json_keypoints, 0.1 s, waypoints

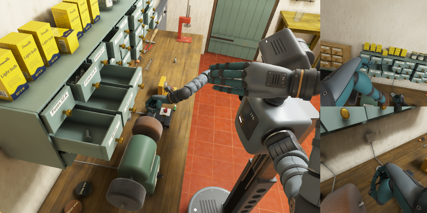R 495 -266 1051, 61 41 -68, 52 -86 -5, 0, tips 18 37 106, 20 51 108, 7 44 67, -10 41 59, -21 40 54. L 287 102 1554, 31 -76 -57, -93 -14 -33, 96, tips 15 12 123, 21 -106 124, 4 -106 125, -13 -107 122, -28 -104 102. Camera 511 535 1868, -7 -71 -70, -100 7 3
{"right": {"points": [422.4, -315.3, 1132.5, 490.3, -257.7, 1051.5, 500.6, -274.8, 1050.4], "thumb": [18.1, 37.2, 106.0], "index": [20.1, 51.5, 107.7], "middle": [6.8, 44.5, 66.9], "ring": [-10.2, 41.1, 58.8], "little": [-21.3, 40.3, 53.7]}, "left": {"points": [249.8, 193.0, 1622.7, 233.3, 93.9, 1535.1, 341.6, 110.2, 1573.1], "thumb": [15.0, 12.0, 123.1], "index": [21.1, -105.6, 124.2], "middle": [4.0, -106.2, 125.3], "ring": [-12.6, -106.9, 121.5], "little": [-28.2, -104.4, 102.2]}}

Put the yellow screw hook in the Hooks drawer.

{"right": {"points": [432.1, -319.0, 1161.0, 499.8, -261.4, 1079.7, 510.4, -279.2, 1078.6], "thumb": [18.2, 39.6, 104.6], "index": [19.7, 49.1, 106.4], "middle": [6.8, 43.4, 67.1], "ring": [-10.5, 41.5, 58.8], "little": [-21.0, 40.0, 53.9]}, "left": {"points": [249.4, 193.4, 1622.8, 232.9, 94.3, 1535.2, 341.3, 110.5, 1573.3]}}
